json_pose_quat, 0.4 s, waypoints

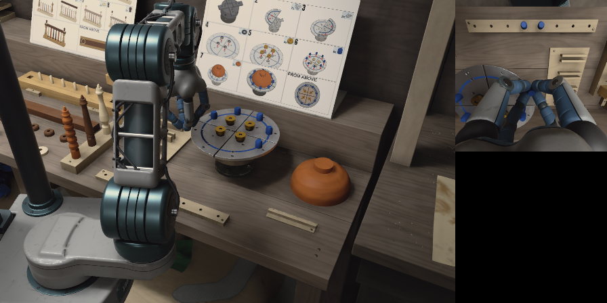R 241 385 153, -1 1 -100, -38 92 1, 12, tips 0 -14 157, 15 0 157, 0 17 157, -16 0 157. Base. Camera 424 -576 786, -6 80 -60, 100 8 0
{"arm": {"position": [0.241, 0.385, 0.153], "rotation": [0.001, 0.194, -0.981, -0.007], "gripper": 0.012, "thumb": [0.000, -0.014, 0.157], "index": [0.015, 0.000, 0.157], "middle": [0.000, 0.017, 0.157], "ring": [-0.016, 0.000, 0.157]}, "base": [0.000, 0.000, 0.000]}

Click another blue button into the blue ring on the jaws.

{"arm": {"position": [0.278, 0.413, 0.141], "rotation": [-0.003, 0.194, -0.981, -0.004], "gripper": 0.000, "thumb": [0.000, 0.001, 0.149], "index": [-0.007, 0.000, 0.144], "middle": [0.000, -0.004, 0.145], "ring": [0.005, 0.000, 0.144]}}
